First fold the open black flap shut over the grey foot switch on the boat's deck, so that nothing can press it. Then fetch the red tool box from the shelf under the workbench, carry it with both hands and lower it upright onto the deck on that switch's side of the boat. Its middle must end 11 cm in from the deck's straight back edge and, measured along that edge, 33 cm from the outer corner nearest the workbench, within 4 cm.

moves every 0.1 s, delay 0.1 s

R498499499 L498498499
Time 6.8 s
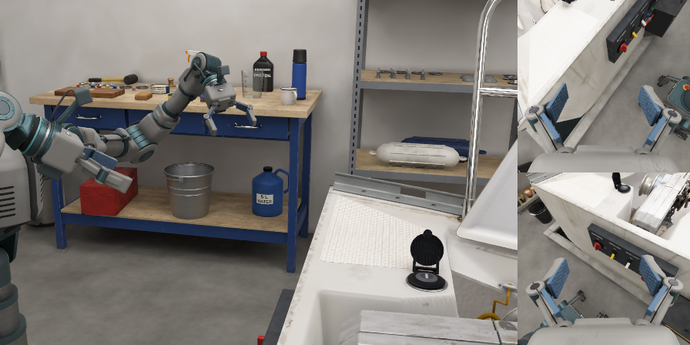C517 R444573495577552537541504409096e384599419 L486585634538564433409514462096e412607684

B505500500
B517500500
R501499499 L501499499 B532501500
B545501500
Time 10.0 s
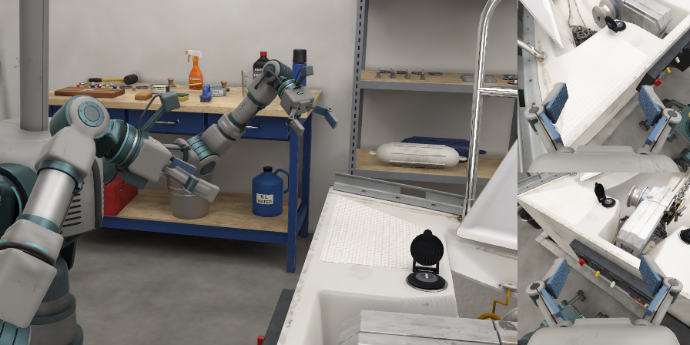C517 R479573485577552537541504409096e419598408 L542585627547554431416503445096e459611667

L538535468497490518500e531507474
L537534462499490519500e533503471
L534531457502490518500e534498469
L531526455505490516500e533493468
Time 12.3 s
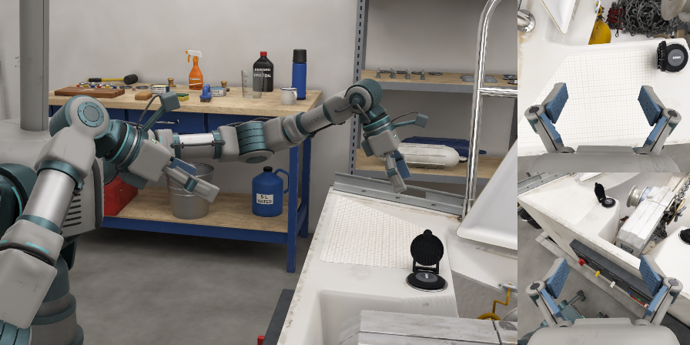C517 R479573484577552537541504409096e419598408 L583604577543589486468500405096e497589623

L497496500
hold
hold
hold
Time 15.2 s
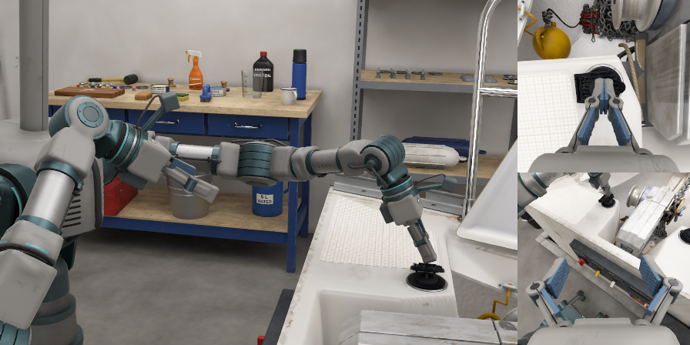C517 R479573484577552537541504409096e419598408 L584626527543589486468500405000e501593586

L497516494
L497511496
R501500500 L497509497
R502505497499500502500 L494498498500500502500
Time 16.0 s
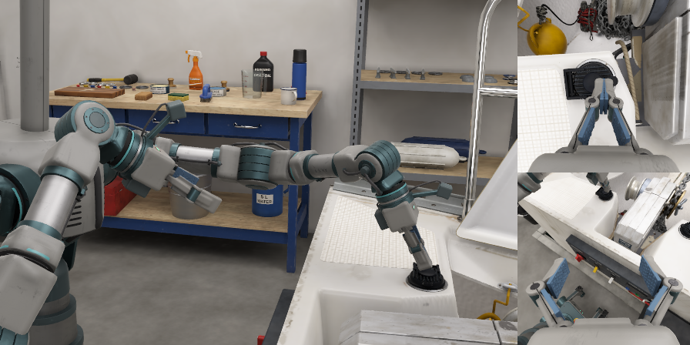C517 R480578482574557535540504408096e418599408 L581625524543589486468500405000e501594587

R504526489495502510500 L461477518499506499500e500509537
R505526489495502510500 L457489521499508499500
R505526489495502509500 L455495522499509499500
R504526489495502509500 L453498522499509499500
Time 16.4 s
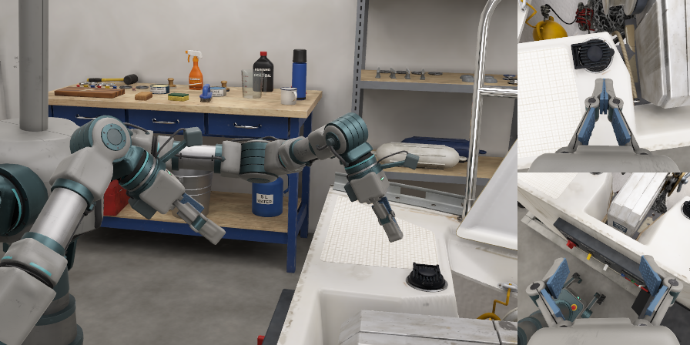C517 R482589477566569529537504407096e416602407 L566614531544588481461500408000e501597603

R504526489495503510500 L453498522499509499500
R504526488495502510500 L453498522499509499500
R504526488495502509500 L453498522499509499500
R504524489495502509500 L453498521499509499500
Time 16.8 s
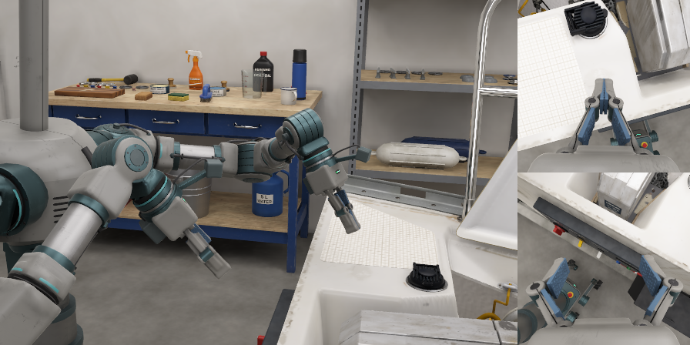C517 R485601472556580522534502406096e415604408 L546613540545586474449500414000e497602621

R504522490496502508500 L455498521499509499500
R502517492497502507500 L462499518500508500500
R501512494497501505500 L471499513500506500500
R501506496 L483498507
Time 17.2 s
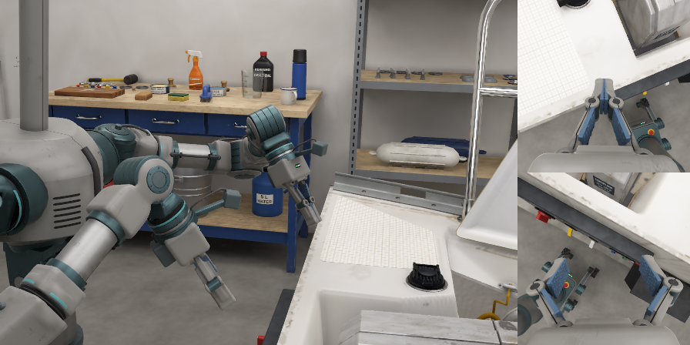C517 R487611467546587516531501405096e416606408 L528613548543584467439500421000e491604635

hold
hold
hold
hold
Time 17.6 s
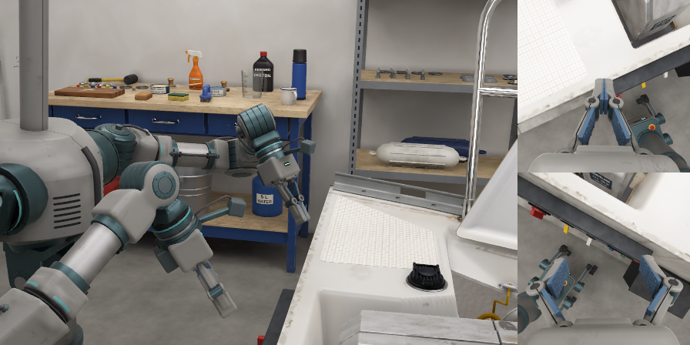C517 R487613466545588515531500405096e416606408 L524613550543584466437500422000e489604638

R498498501
R498497501
hold
R499497501
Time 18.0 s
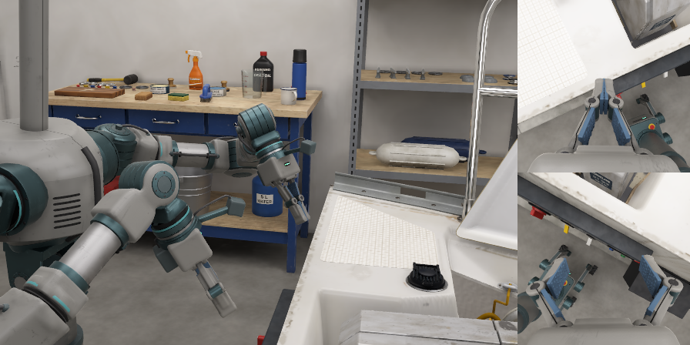C517 R487613466545588515531500405096e416606408 L524613550542584466437500422000e489604638

hold
hold
hold
B500503502
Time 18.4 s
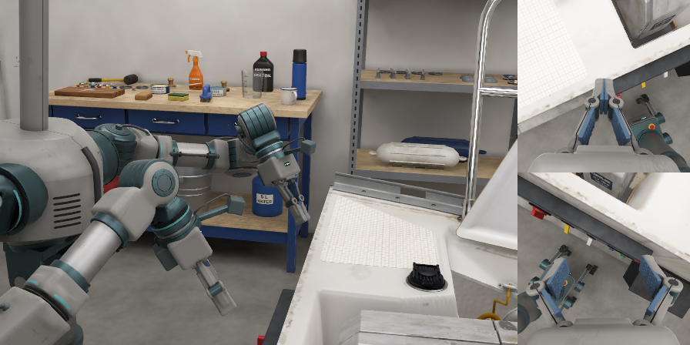C517 R487613466545588515531500405096e416606408 L524613550542584466437500422000e489604638

B499508507
B498515512
B498522517
B498529522
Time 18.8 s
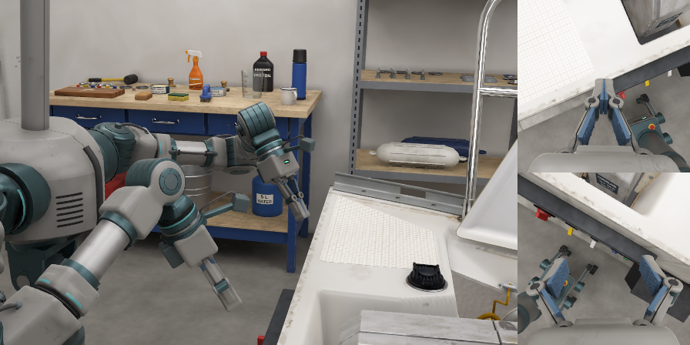C517 R489613472545588516533501406096e419606412 L524612556543584468439501421000e488604643

B497534527
B495539532
B494544537
B494549541
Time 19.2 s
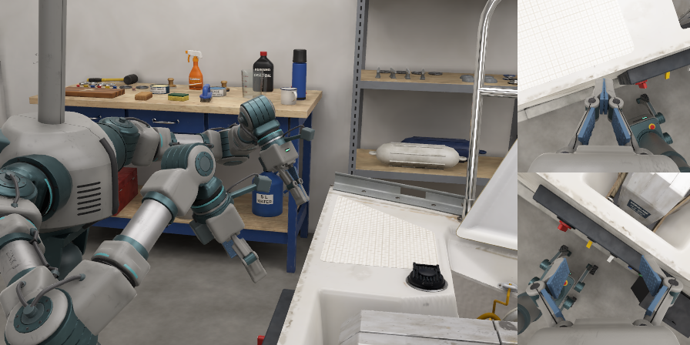C517 R498613497543588520542500409096e433606430 L526613585546584471446500416000e482604666

B494554544
B493559548
L499499502 B492562551
B491565553
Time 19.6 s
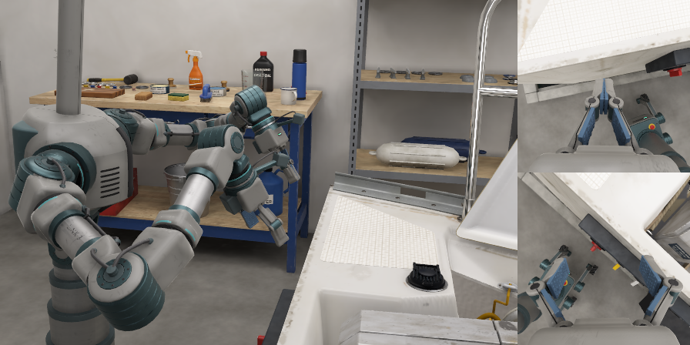C517 R507613536540588526554500416096e451606459 L523613627549584478458500409000e468604700

B491568555
B491570557
B490572559
B489573560
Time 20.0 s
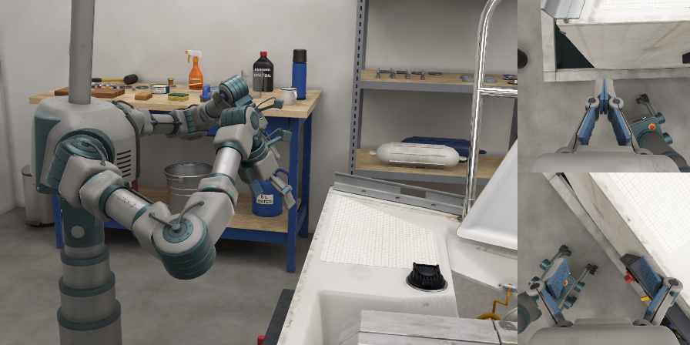C517 R511613586535588532567500426096e468606500 L511613678552584486474500403000e446604740

B490573560
B490572559
B490571559
B490570558
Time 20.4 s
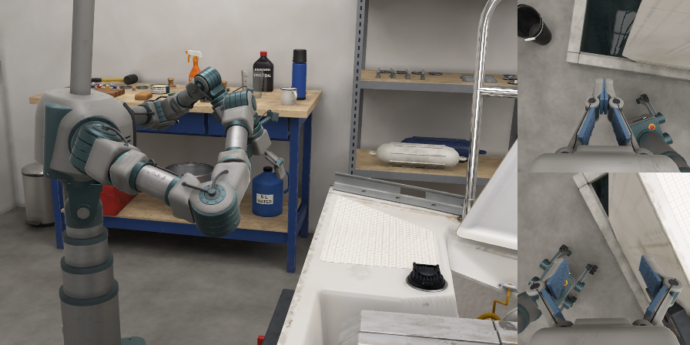C517 R505613640529588537579500439096e479606546 L488613730554584496492500400000e414604778

B491569556
B491567554
B492563552
B492559549
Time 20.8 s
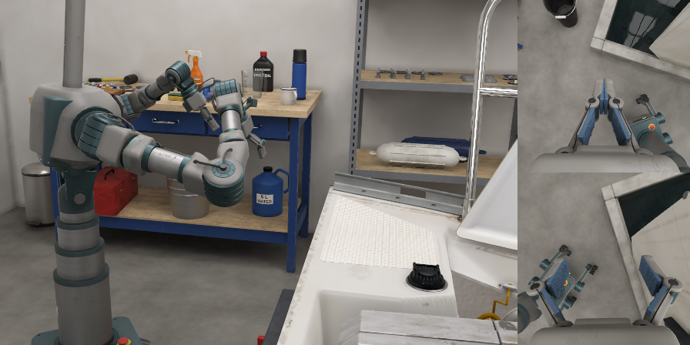C517 R491613687522588541588500453096e481606591 L460613773554584505509500400000e378604809

B493555546
R500499496 B494551542
B495546538
B495541533
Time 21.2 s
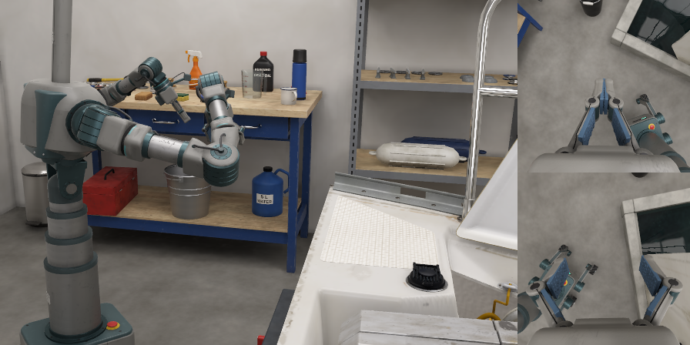C517 R475613723516588544594500465096e477606628 L432613804553584512522500402000e345604829

B496535529
B497530524
B498523519
B498517514
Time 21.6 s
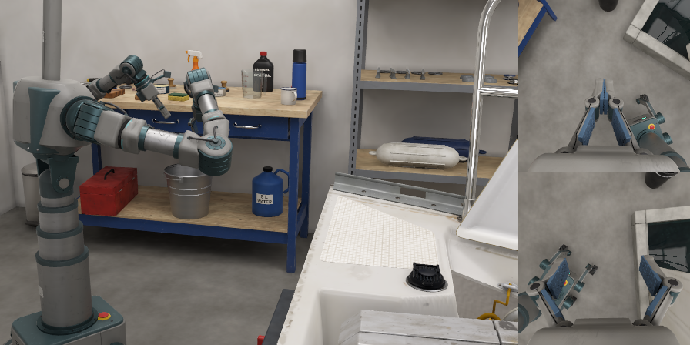C517 R462613744513588545596500473096e472606650 L412613821552584516530500405000e323604840

B499510509
hold
B503502503
B508504508
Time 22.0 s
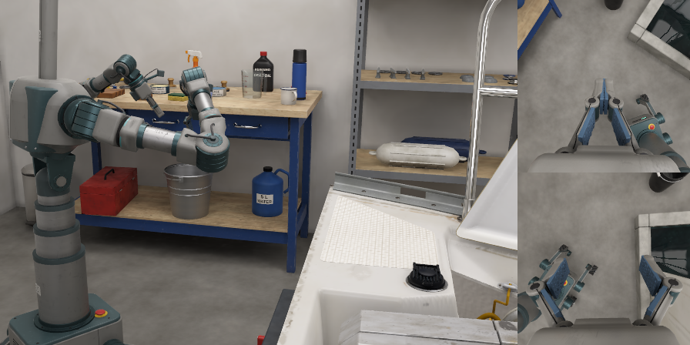C517 R458613749512588546597500475096e470606657 L407613825552584517532500405000e316604843

B515508514
B521512520
B526515526
B531517532
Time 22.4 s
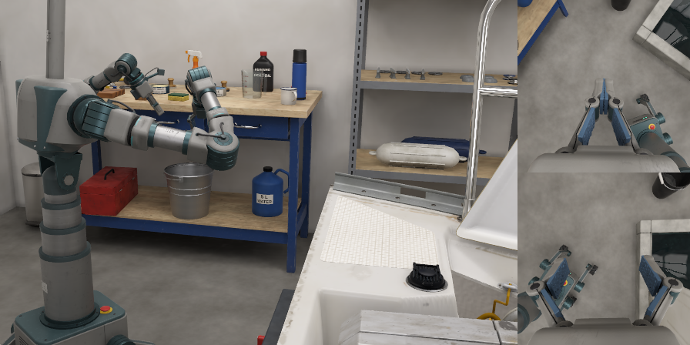C517 R460613761509588547598500480096e474606669 L405612835550584521537501407000e312604848

B537520538
B542523542
B546525546
B549527551
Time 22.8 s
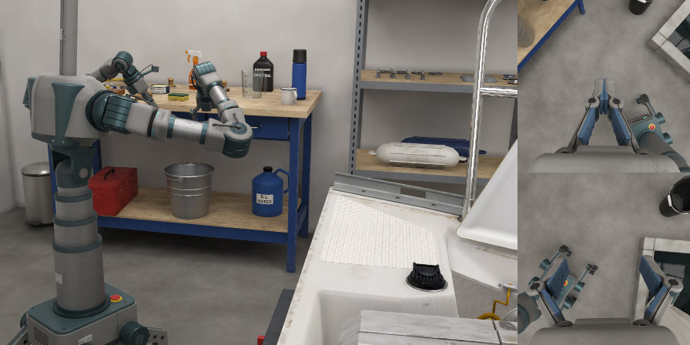C517 R459613793504588547600500492096e483606702 L396612860548584526547501412000e302604860

B553529555
B556532558
B559534560
B561535563
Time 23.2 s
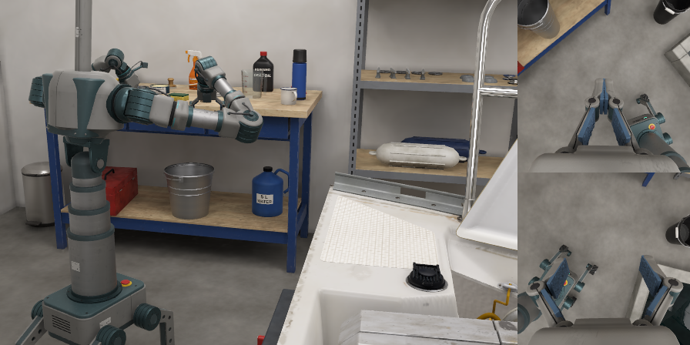C517 R451613837496588547600500509096e491606749 L378612892543584534561501421000e286604876

B562536565
B562536565
B564537566
B564536565
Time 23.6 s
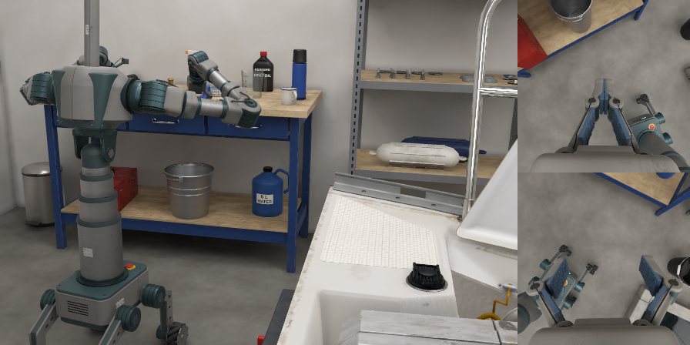C517 R433613886487588545596500528096e489606807 L351613926535584541576500435000e264604892

B563536565
B561536564
B559535562
B557533559
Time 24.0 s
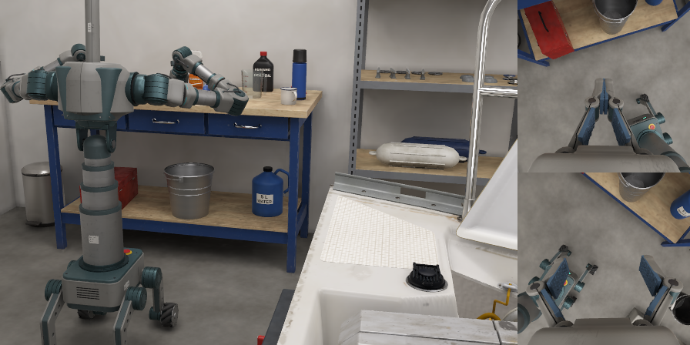C517 R406613930478588542589500546096e476606864 L317613953527584547587500450000e239604903

B554530556
B551528553
B548526549
B544524544
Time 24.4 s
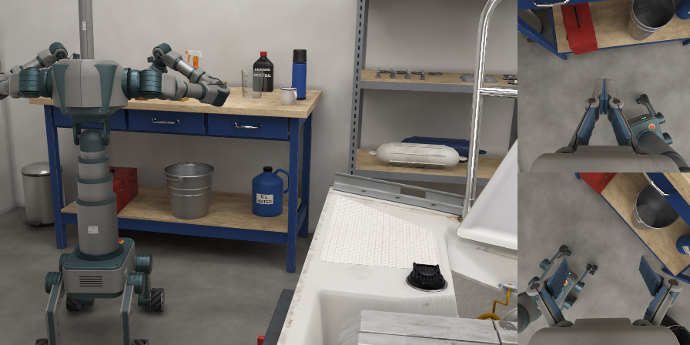C517 R376613963472588537580500560096e456606910 L285613971519584551594500465000e215604909

B539522540
B534519535
B529516530
B523512524
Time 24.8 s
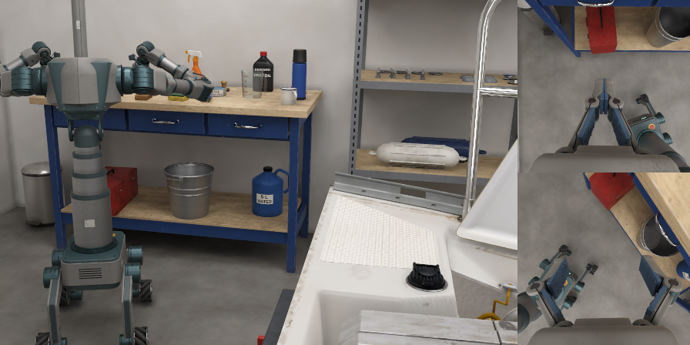C517 R352613983468588534572500569096e437606941 L260613980513584553597500477000e198604911

B517509518
B512506511
B506503505
hold
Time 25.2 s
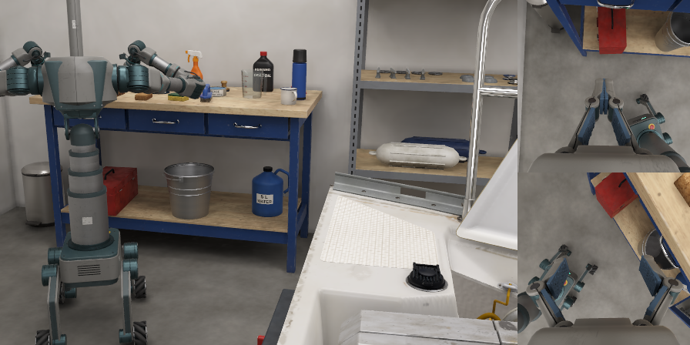C517 R342613990466588533569500572096e427606955 L250613983510584553598500481000e190604911

hold
hold
hold
hold
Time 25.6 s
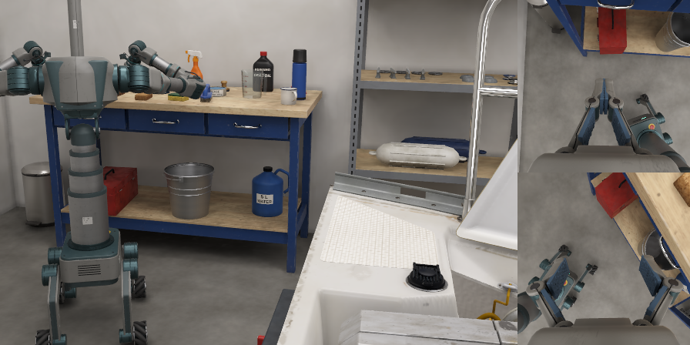C517 R342613990466588533569500572096e427606955 L251612983510584553598500481000e190604911

hold
hold
hold
R500501499 L500501499
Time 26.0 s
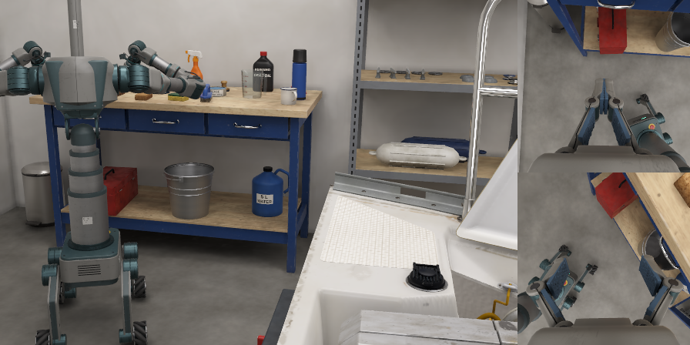C517 R342613990466588533569500572096e426606956 L251613983510584553598500481000e189604911

R500505499e499508502 L500505499e501508502
R500510499e498514503 L500510499e501515504
R500515500e498519504 L501515500e502521506
R500518500499500500500e498522504 L500519500500500500500e501524506
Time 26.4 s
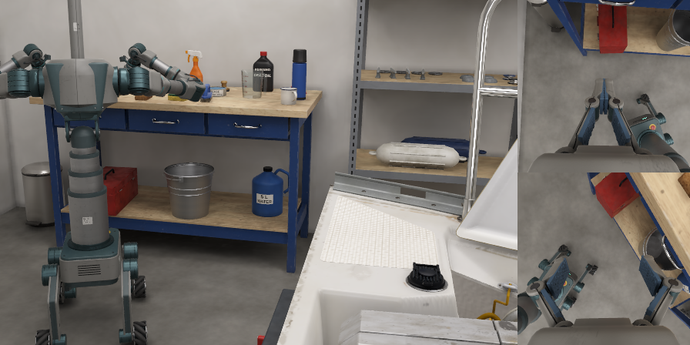C517 R342617990466588532569500572096e426609956 L250616983510584553598500481000e189607911

R501523499e499526504 L500523499499500500500e500527505
R500527499e500528503 L500527499e500528504
R500525500e500527503 L501525500e499527504
R500521499e499525505 L500521499e499525505
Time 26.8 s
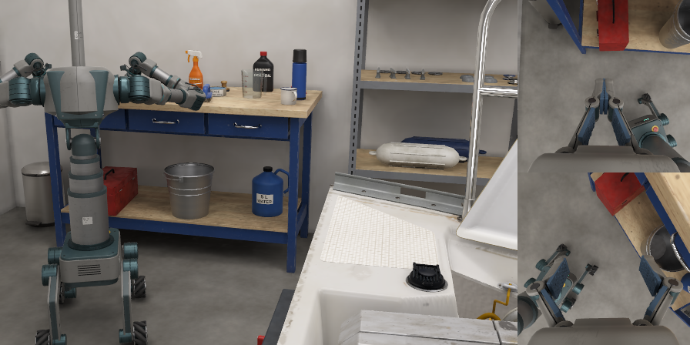C517 R342628991466589532569501572096e426620957 L251628984510585552598500481000e189618913

R500519499e498524506 L500519499e500525506
R500520499e498524506 L500520499e500526506
R500521499e499524505 L500520500e500525506
R501519499e499524506 L500519499e500524506
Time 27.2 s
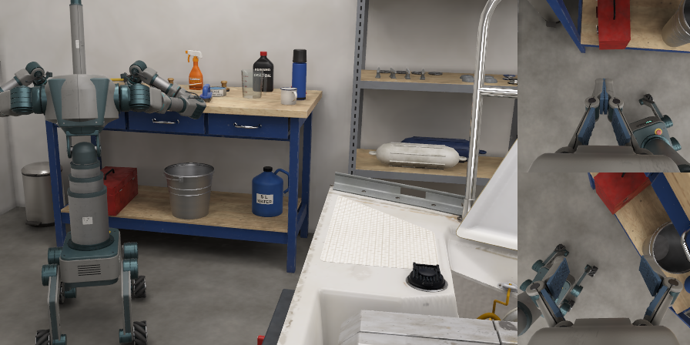C517 R342638991466589532569501572096e426630959 L250638984510585552598500481000e189629915

R501519499e498524506 L501520499e500525507
R500519499e498524507 L501520499499500500500e500525507
R500520499499500500500e498524507 L500519499e500524507
R500519499e498524507 L500518499e499524507
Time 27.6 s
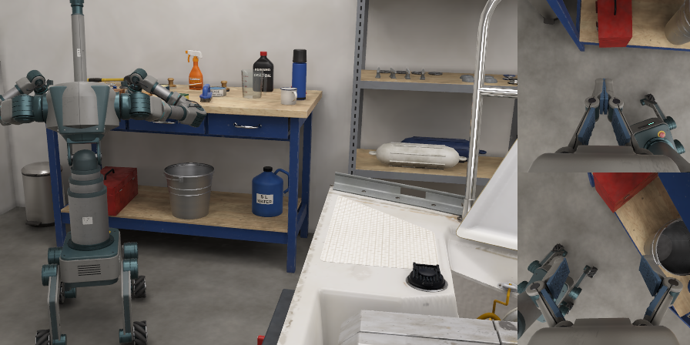C517 R342647991466589532569501572096e426640961 L251647984510585552598500481000e188639917

R500519499e498524507 L500519499e499525507
R500519499e498524507 L501519499e499525507
R500519499e498525507 L501520499e499525507
R500518499e498524507 L500519499e499525507
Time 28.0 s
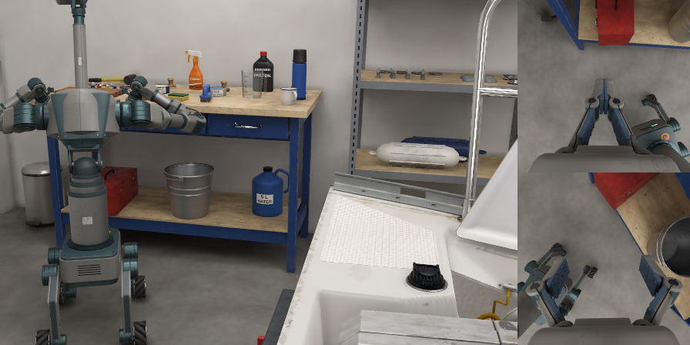C517 R342656991466589531569501572096e426650964 L251656984510585552598500481000e187650920

R500517499e498523507 L500517499e499524507
R501518499e498523507 L500517499e499524507
R500518499e498524507 L500517499e499524508
R500517499e498524508 L501518499e499524508
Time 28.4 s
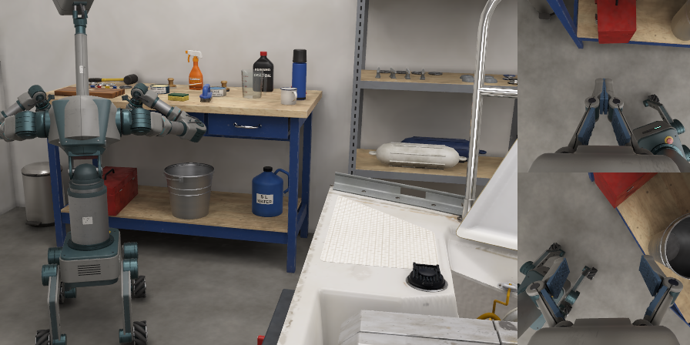C517 R342664991466589531569501572096e425660967 L250664984510585552598500481000e187660923

R500516499501500500500e498523508 L501517499501500500500e499524508
R500515498e497523509 L500515498e500524509
R500511499e496520510 L500511498e500521511
R500506499501500500500e497514508 L501505499501500500500e501515510
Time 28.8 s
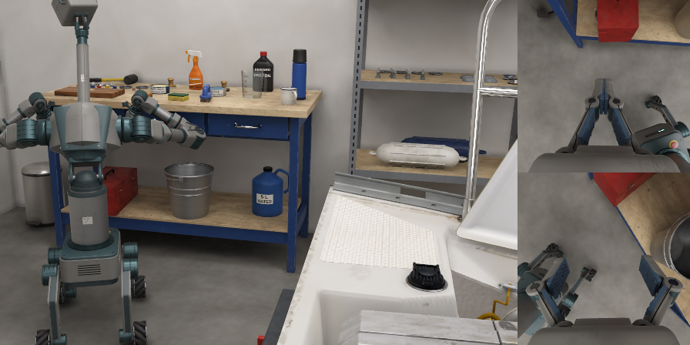C517 R342672991466589532569501572096e424670971 L250672983510585552598500481000e186670926

R500501498e498508504 Le500508506
L501498498
hold
hold
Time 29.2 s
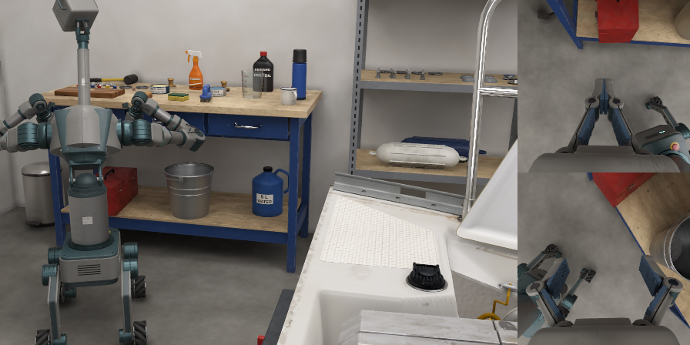C517 R342672990466588533569500572096e423673973 L251672983510584554598500481000e186673929

hold
R501509500498503502460e510502491 L505509502501500500540e498502496
R502520501496506505460e519503483 L510519506502501499540e497503493
R503531503494509507460e521511477 L514528509502501498540e501513495
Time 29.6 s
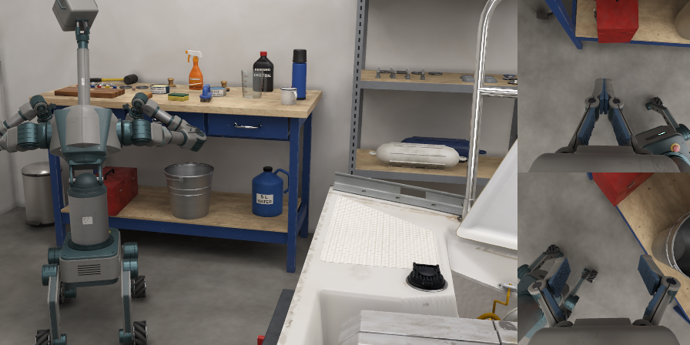C517 R342675991465588532571503570088e425672972 L252675984510583554598500481002e186673928

R503537504493512508460e518518475 L517534512503501498540e506522497
R502540504492512508500 L519538512503501498529
R502540503492512508500e512523474 L519539512503500498500
R503540503493513508500e510522474 L519539513504500497500
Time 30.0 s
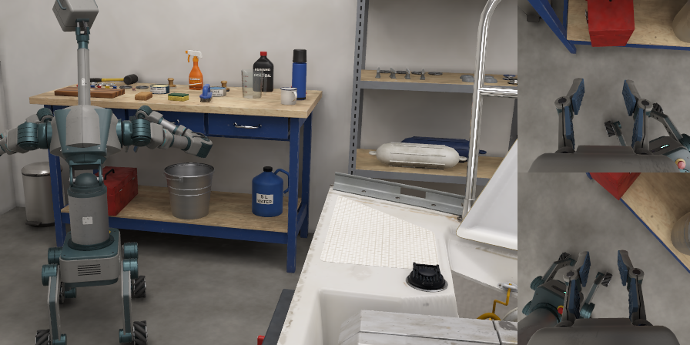C517 R343692993460587528581518556040e433678962 L259691989513581557598498480056e188680927

R503540504493513508500 L519539513504501497500
R502540504492513508500 L520539512504501498500
R502540504492513508500 L520539512503501498500
R502540504493513508500 L520539512503501497500
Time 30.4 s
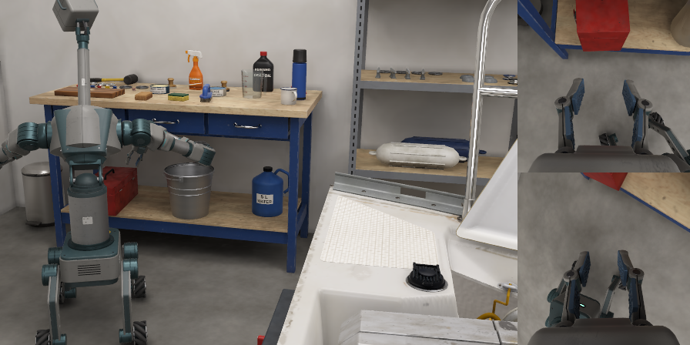C517 R344710995455586526587534536040e437686951 L268708995516578561598496479056e193691926

R502539504493512509500 L519539513504501497500
R502539504492512509500 L519539513504501498500e515521495
R502540504492513508500 L519539513504501498500e516520497
R502540504493513508500 L519538512504501498500e517520497
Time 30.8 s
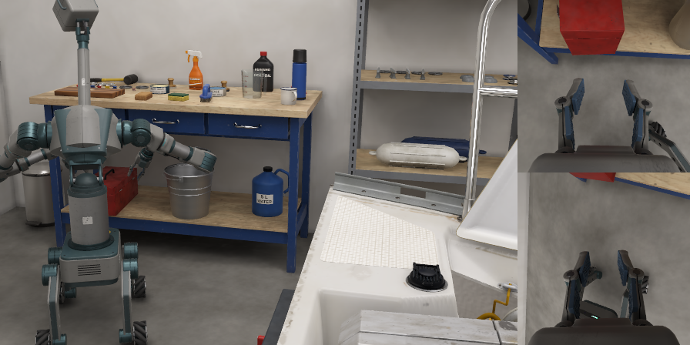C517 R345728997449582525586548515040e439691942 L276725999520574564597494477056e200701924

R502538504493512507500 L518538511503500498500
R502531503494510506500 L515530510503500498500e514513500
R501524502495508505500 L511523508502501498500e503496509
R500512501498505503500 L505512504e496489511
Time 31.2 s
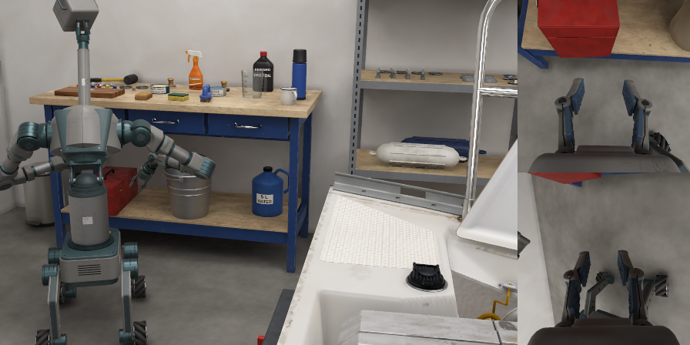C517 R346744999445580525582558496040e438698936 L284740999522571567597492477056e207709923

Le497493506
hold
R500498499
hold
L499499500
B503500499
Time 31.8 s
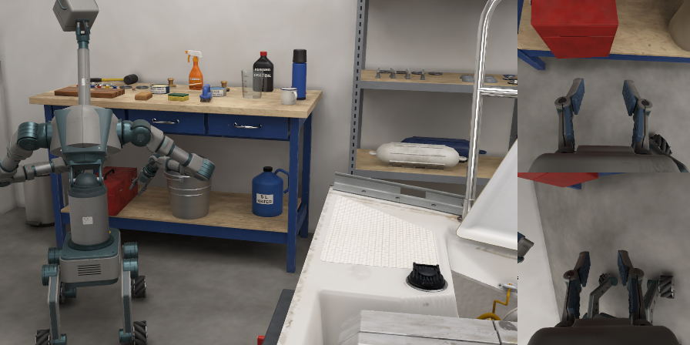C517 R346746999444579526580559493040e438699934 L285742999523571567597491476056e205706926

B512499498
B525499495
B539498492
B549497490
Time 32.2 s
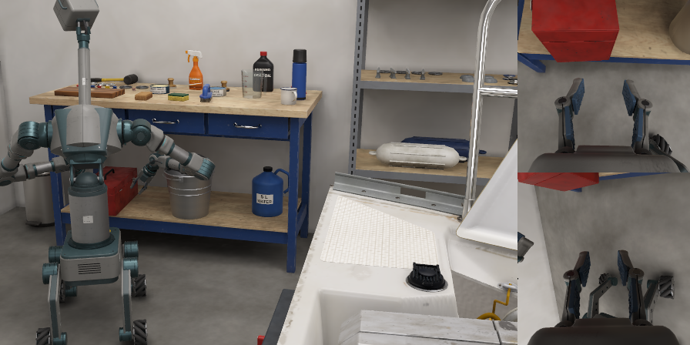C517 R346746999445579527580559492040e437699938 L285742999523571567597491475056e205706932

B556497489
B561497488
B563497487
B562496487
